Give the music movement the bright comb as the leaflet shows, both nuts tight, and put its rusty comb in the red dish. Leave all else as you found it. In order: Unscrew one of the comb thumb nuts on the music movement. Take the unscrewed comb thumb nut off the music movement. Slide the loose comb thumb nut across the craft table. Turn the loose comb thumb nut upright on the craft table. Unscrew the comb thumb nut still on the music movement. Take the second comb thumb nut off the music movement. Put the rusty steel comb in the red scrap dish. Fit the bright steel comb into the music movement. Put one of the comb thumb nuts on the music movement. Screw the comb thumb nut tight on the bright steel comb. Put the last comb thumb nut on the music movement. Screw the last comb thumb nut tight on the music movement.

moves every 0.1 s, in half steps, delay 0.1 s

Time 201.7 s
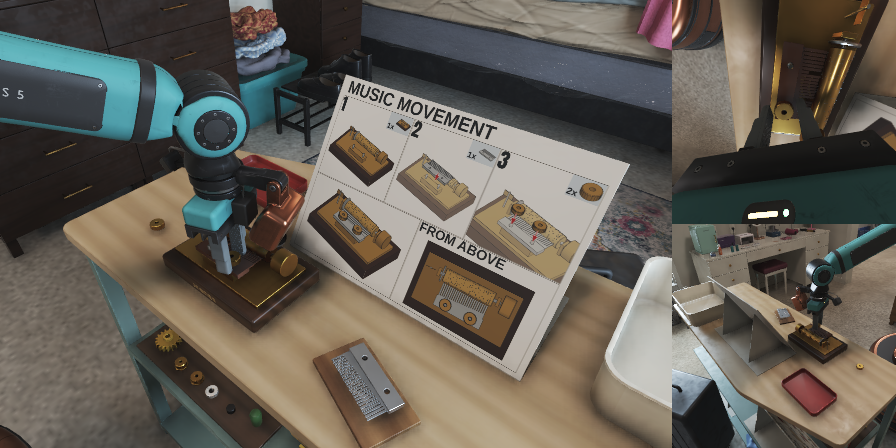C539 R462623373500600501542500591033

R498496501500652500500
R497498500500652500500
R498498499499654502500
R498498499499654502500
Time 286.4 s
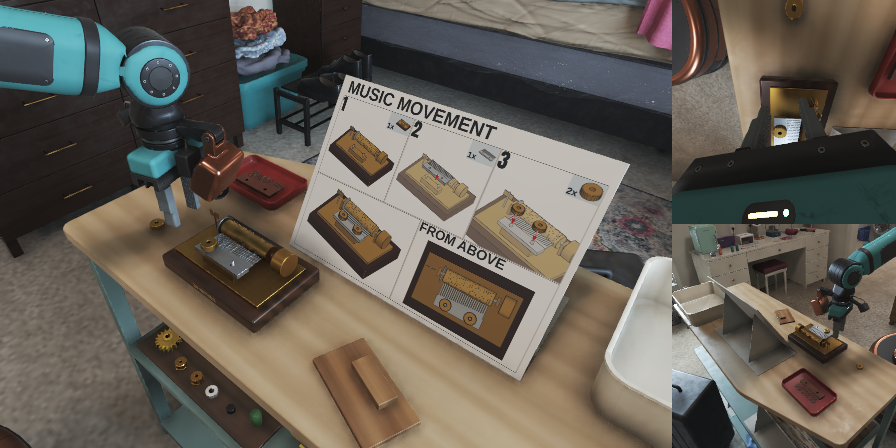C539 R438617394500600500534500594039

R431502563502452499500
R431502564502452499500
R430506564502454502500
R433514563500454502500
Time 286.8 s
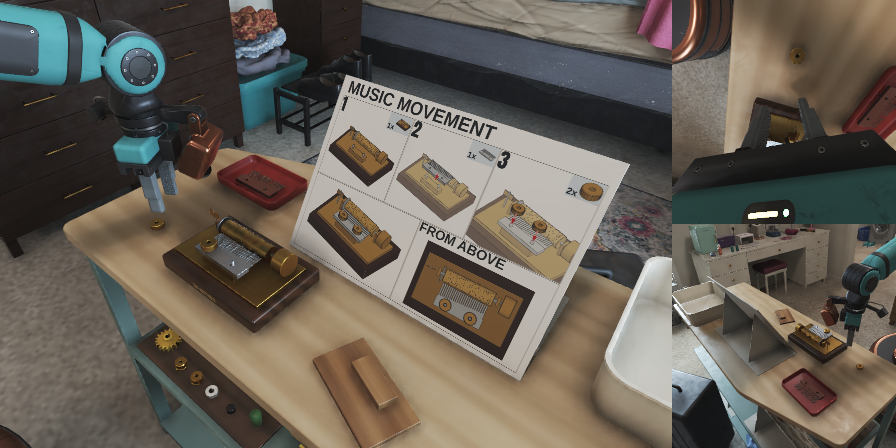C539 R427618404501600500509500600039

R442540553500460502500
R455564541500468500500
R471574525
R485564511
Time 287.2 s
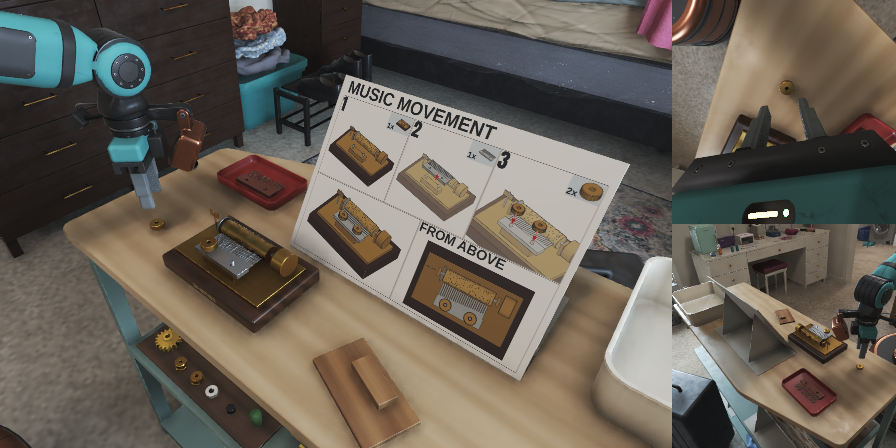C539 R420624411500600499491501600039

R492540503
R496518500
hold
hold
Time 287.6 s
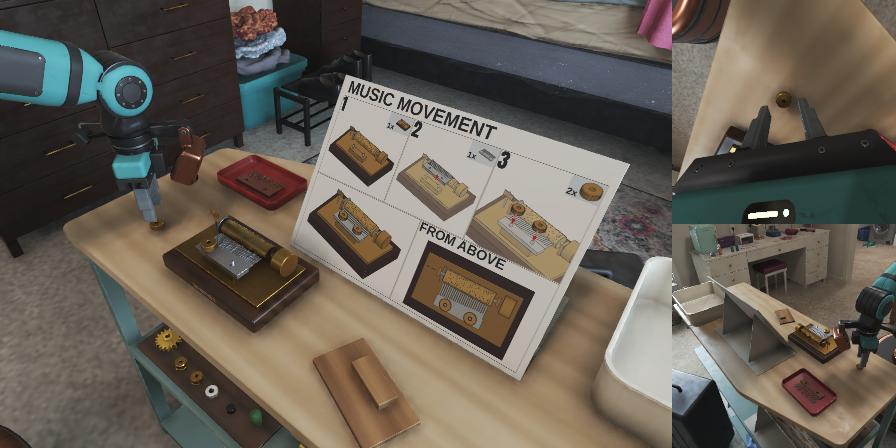C539 R418631412500600500488500599039

hold
R500508498
R500518498
R500530498
R500534500
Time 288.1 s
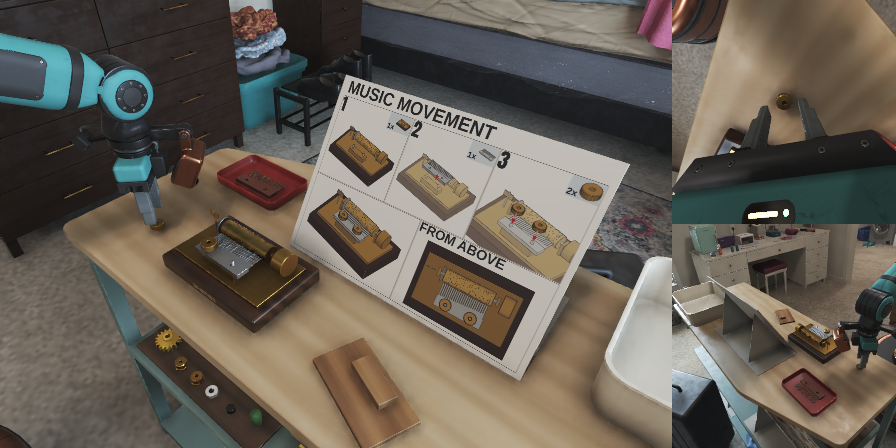C539 R418633412500600500488500599039

R500534500
R500528500
R498518498
R498508498
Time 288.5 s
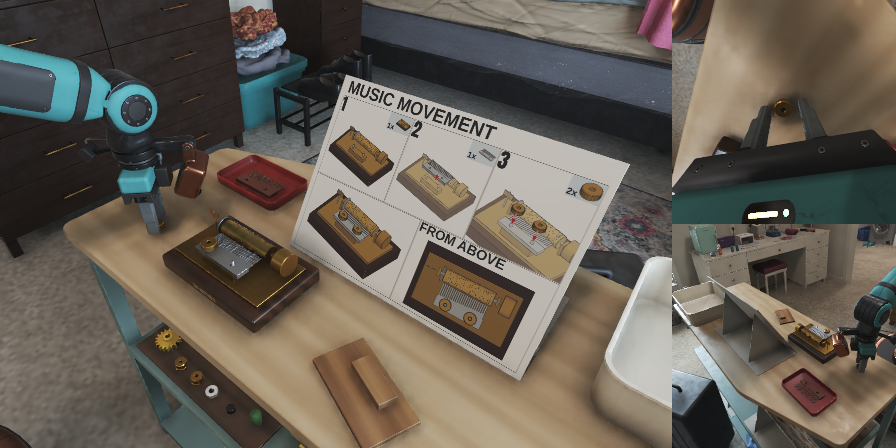C539 R419638413500600500488500599039

hold
hold
R500498498500500500461
hold
hold
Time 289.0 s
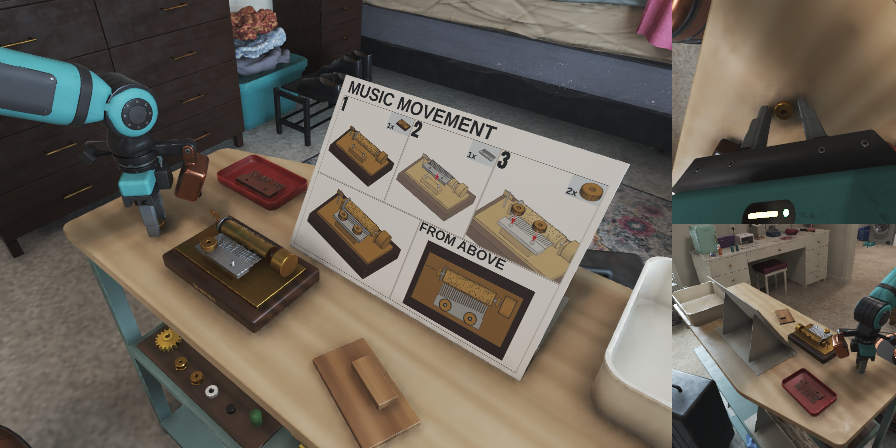C539 R419639412500600500488500599035

hold
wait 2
R498480500
R498460500
R498426500
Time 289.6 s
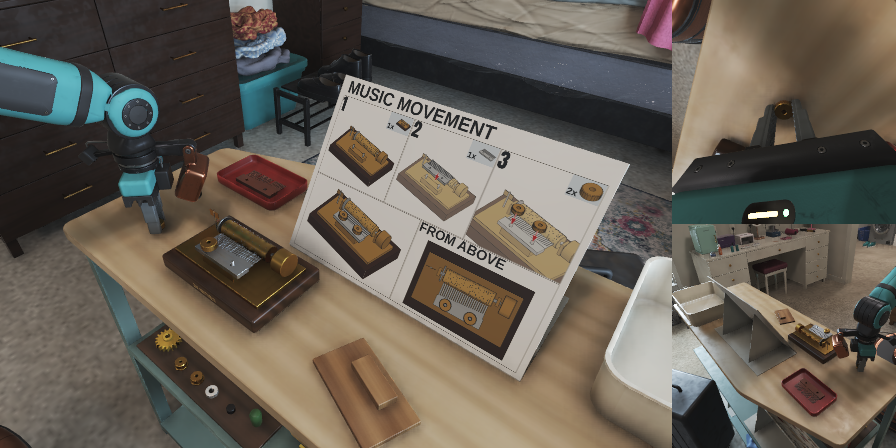C539 R419639412500600500488500599023

R500400496502498500500
R516384484502490500500
R534386466500482500500
R558416445500470500500
